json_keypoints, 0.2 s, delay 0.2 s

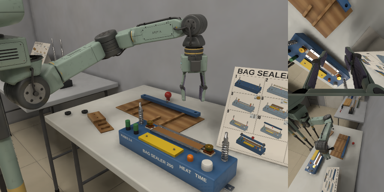R 682 -334 177, 0 0 -100, 70 -71 1, 52. Base. Camera 17 -796 462, 64 69 -33, 73 -69 -4
{"arm": {"points": [681.1, -333.6, 297.2, 656.2, -308.3, 177.0, 707.1, -359.7, 177.4]}, "base": [0.0, 0.0, 0.000]}

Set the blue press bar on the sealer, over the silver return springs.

{"arm": {"points": [735.1, -245.8, 280.6, 704.1, -227.4, 160.6, 766.3, -264.5, 160.7]}, "base": [0.1, 0.0, 0.000]}
